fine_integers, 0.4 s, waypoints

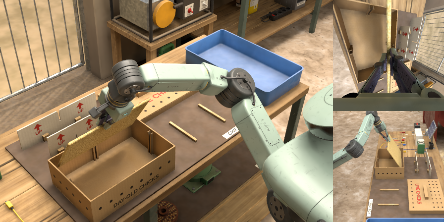R 682 330 1119, 47 8 -88, 87 15 47, 7. Base. Camera -235 738 1963, 64 -44 -63, -56 -83 1
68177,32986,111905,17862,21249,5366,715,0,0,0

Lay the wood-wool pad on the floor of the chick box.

68597,33031,105194,17804,21355,5298,459,-1,5,0
